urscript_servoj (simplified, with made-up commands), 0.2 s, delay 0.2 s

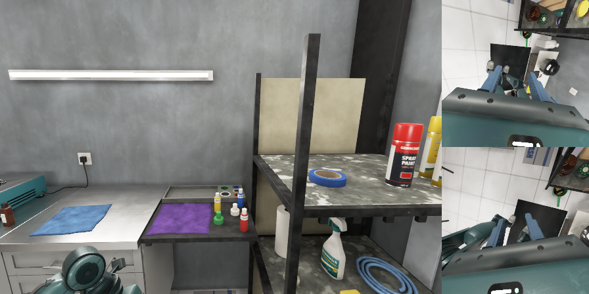R joints -9 16 -40 138 14 -96 5, 251 -32 919, 21 38 -90, 70 -70 -13, 42. L joints 6 46 0 119 69 -99 40, 384 289 985, 14 -35 -93, 19 -91 37, 56. Torso joints 497. Base. Head 16 12. Camera 119 26 1478, 94 27 -21, 28 -96 0
right: servoj([-0.1517, 0.2785, -0.7042, 2.4046, 0.2376, -1.6708, 0.0877])
right: rq_move(158)
left: servoj([0.1069, 0.8097, 0.0041, 2.0736, 1.1966, -1.7283, 0.6992])
left: rq_move(126)
set_torso([0.497])
set_base([0.000, 0.000, 0.0000])
set_head([0.2834, 0.2131])

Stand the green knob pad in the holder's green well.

right: servoj([-0.1520, 0.2780, -0.7052, 2.4042, 0.2367, -1.6705, 0.0878])
left: servoj([0.5972, 0.9166, -0.5226, 2.2507, 1.1144, -1.8164, 0.7438])
set_base([0.000, 0.000, 0.0002])
